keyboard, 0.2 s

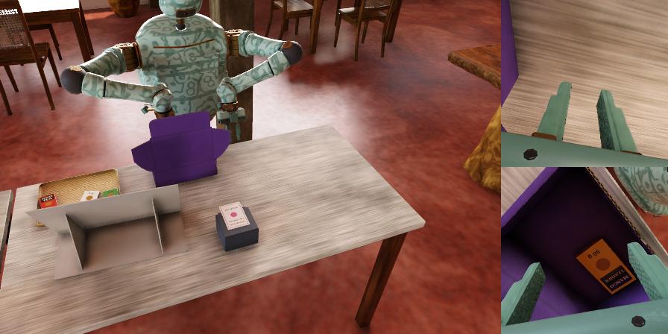R -321 886 1237, 1 100 0, 14 0 99, 85. L -61 920 1318, 12 93 -34, 94 1 35, 28. Base. Camera 1020, 1 63 77, 100 -1 0

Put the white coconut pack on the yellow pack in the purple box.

R> a47 s23 e13
